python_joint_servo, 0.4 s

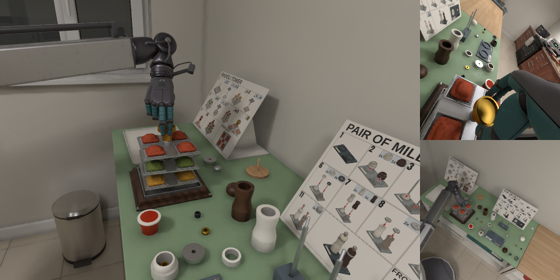R joints -33 95 279 -32 -112 111, 700 311 192, -2 3 -100, 7 -100 -3, 49, tips 14 14 122, 24 79 123, 6 79 123, -8 28 65, -17 31 56. Torso joints 688. Base. Camera 780 -378 452, 6 92 -40, 100 -5 4
arm.servo_j([-0.578, 1.661, 0.279, -0.560, -1.946, 1.943])
arm.gripper.move(0.049)
arm.move_thumb(0.014, 0.014, 0.122)
arm.move_index(0.024, 0.079, 0.123)
arm.move_middle(0.006, 0.079, 0.123)
arm.move_ring(-0.008, 0.028, 0.065)
arm.move_little(-0.017, 0.031, 0.056)
torso.move(0.688)
base.move(0.000, 0.000, 0.000)

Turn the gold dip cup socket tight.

arm.gripper.move(0.062)
arm.move_thumb(0.014, 0.008, 0.122)
arm.move_index(0.024, 0.085, 0.123)
arm.move_middle(0.006, 0.085, 0.123)
arm.move_ring(-0.009, 0.030, 0.073)
arm.move_little(-0.018, 0.032, 0.066)
